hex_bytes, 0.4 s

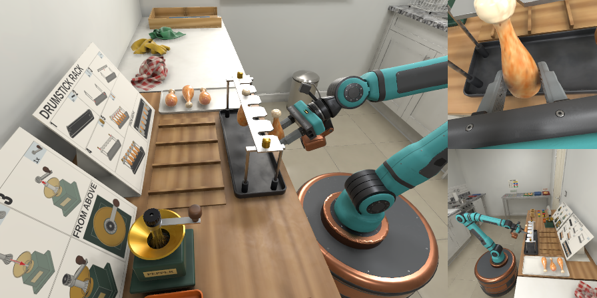R 153 448 568, -82 53 -23, -26 1 96, 44. Camera 1394, 1 65 76, 100 -1 0

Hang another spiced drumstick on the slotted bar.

85A81688880F7FF817ABF
